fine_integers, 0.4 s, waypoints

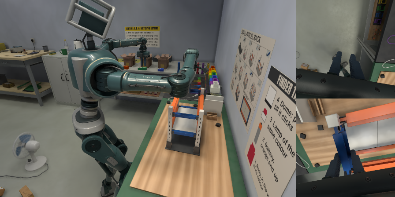R 517 -205 243, 0 0 -100, -64 -77 0, 26. L 508 472 238, 0 0 -100, 64 -77 0, 21. Base. Camera -61 -939 645, 35 82 -45, 91 -41 -3
51651,-20491,24339,-29501,10754,-3,2569,50778,47214,23844,-29521,-10727,2,2100,0,0,0

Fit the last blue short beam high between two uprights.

51668,-20370,23157,-29399,11016,-8,70,50770,47205,23852,-29521,-10727,1,2100,0,1,3
